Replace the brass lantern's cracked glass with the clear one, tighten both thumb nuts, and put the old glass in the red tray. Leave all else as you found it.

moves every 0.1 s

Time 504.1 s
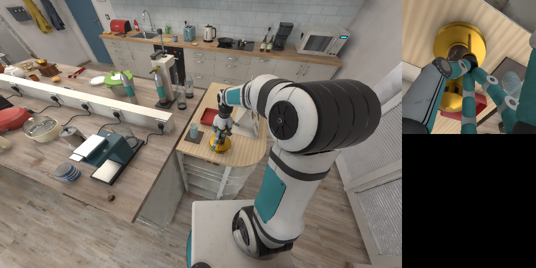C550 R527645380501600503435499576006t500490647i612464630m507509647r493509647l387463629e540531291

R501499499500552502500
R501499500501552502500
R502499499501551501500
R501499498500551501500
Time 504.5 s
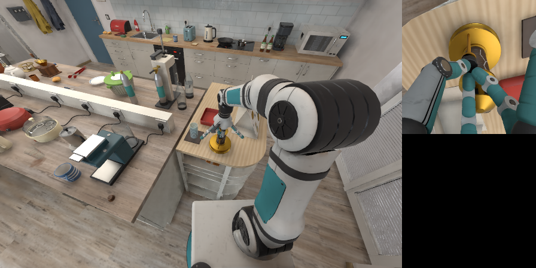C550 R527645380501600502508498600006t500490647i612464630m507509647r493509647l387463629e540531291

R501499499500552502500
R501499499501552502500
R501499499501552501500
R501499498500552501500
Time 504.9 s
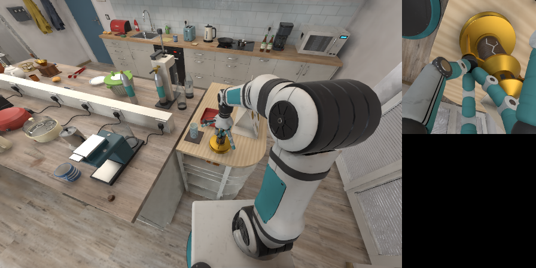C550 R527645380501600502577498564006t500490647i612464630m507509647r493509647l387463629e540531291

R501500499500552501500
R502500499501552501500
R501499499501552501500
R501498498501552502500
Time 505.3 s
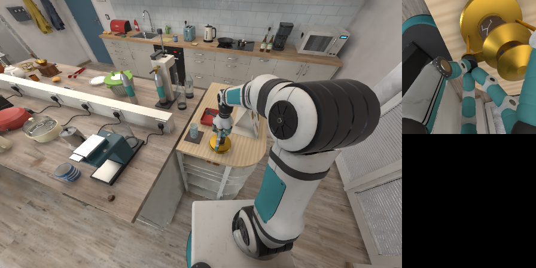C550 R527645380501600502600499490006t500490647i612464630m507509647r493509647l387463629e540531292

R501499499501552502500
R502499499501552501500
R501499499500551501500
R501500499500549501500
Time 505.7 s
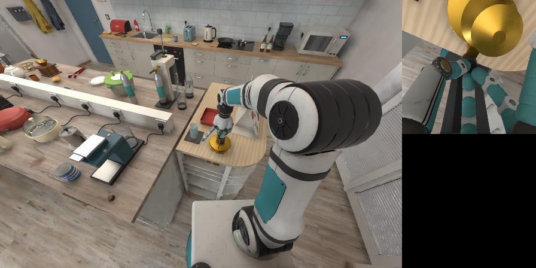C550 R527645380501600503570501429006t500490647i612464630m507509647r493509647l387463629e541531291

R501505499501532501500
R501510499501509500500
R501509499500482500500
R501509499499460499500
